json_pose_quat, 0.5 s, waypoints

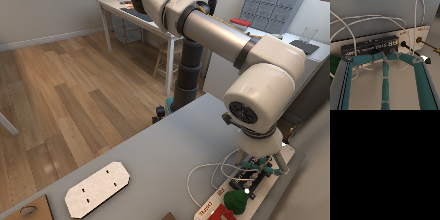R 700 -22 60, 5 48 -88, 8 87 48, 8, tips 0 -11 198, 7 6 199, -8 7 198. Base. Camera 853 -349 473, -70 17 -70, 19 98 5
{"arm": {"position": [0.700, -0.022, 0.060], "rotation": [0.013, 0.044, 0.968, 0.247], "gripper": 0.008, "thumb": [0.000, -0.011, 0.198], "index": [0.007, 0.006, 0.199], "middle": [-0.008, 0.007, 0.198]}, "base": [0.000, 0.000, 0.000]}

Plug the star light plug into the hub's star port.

{"arm": {"position": [0.701, -0.021, 0.059], "rotation": [0.008, 0.049, 0.989, 0.141], "gripper": 0.000, "thumb": [0.000, -0.012, 0.198], "index": [0.000, 0.003, 0.197], "middle": [-0.002, 0.004, 0.197]}}
